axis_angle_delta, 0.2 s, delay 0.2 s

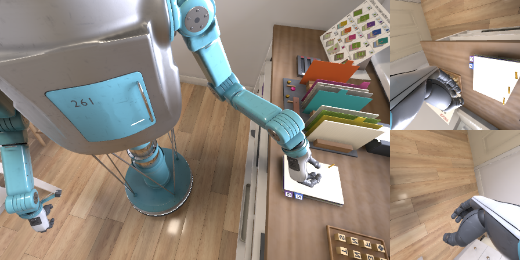R 145 -444 619, -51 -20 -84, 86 -24 -46, 40, tips 15 19 125, 21 74 125, 4 75 126. L 410 518 929, 23 87 -44, -66 47 58, 12, tips 15 -34 124, 21 -60 125, 5 -60 125. Base. Camera 471 100 1464, -51 19 -84, 34 94 0

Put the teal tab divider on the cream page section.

right position: 0.0 0.0 0.0; gripper: 4.1; thumb: 0.0 -0.1 0.0; index: 0.0 0.0 0.1; middle: 0.0 0.0 0.0
left position: 0.7 4.0 2.6; rotation: -0.59 -0.80 -0.06 13.1; gripper: 1.1; thumb: 0.0 -0.1 0.0; middle: 0.0 0.0 0.0
base: 0.0 0.0 0.0
